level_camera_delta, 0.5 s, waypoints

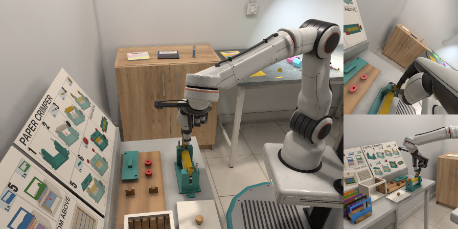R 44 553 739, 0 100 0, -7 0 100, 0, tips 21 52 176, 23 80 178, 10 64 90, -14 60 79, -31 59 73. Base. Camera 678, -1 53 85, 100 1 0

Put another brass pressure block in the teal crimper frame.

R498504500502499498500t502509497i502492497m500499500r500500500l501499501 B500500500
